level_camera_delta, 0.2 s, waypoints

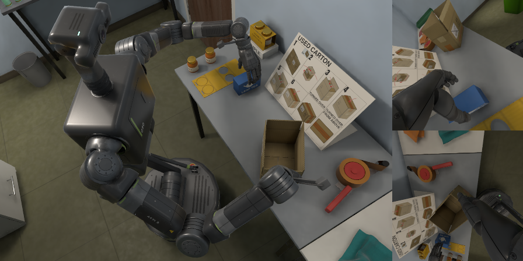R 170 811 357, 21 31 93, 8 94 -33, 28, tips 55 104 74, 26 141 101, 5 153 102, -18 144 97, -40 122 86. L 91 1001 862, -6 99 12, -42 -13 90, 84, tips 15 3 125, 21 -97 125, 5 -97 125, -13 -97 121, -28 -98 106. Base. Camera 1123, -12 86 50, 99 14 0

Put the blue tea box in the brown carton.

R501500500500500500499t501500499i500503496r500500500l500500500 L497521516500499500499t500500500i500500500m500499500r500500500l500499500 B500500500
